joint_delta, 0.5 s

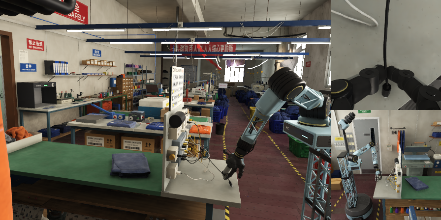R joints -49 70 -41 134 145 25 27, 532 -28 60, 26 -31 -91, -77 -64 0, 0, tips 0 -10 176, 30 99 174, 0 8 179, -30 99 174. Torso joints 711. Base. Camera 876 1412 702, 4 -99 -15, -100 -5 3

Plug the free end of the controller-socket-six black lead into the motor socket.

R500500500500500500500520t500488500i500526483m500512499r500525483 B500500500
